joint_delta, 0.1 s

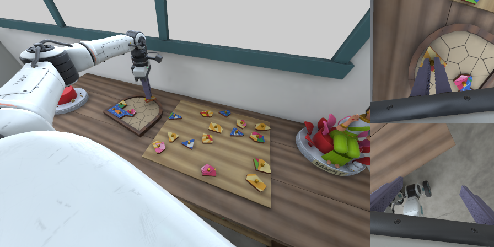R joints -3 106 14 126 -71 89 -116, 321 -365 184, 0 0 -100, -42 -91 0, 128. L joints 87 62 -90 57 -89 87 -59, 509 550 71, -1 -1 -100, -81 -59 1, 10. Torso joints 329. Base. Head 36 47. Camera 135 47 497, 55 40 -73, 58 -81 0

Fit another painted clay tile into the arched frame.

L494483501447498493432496 B500500500 E500500
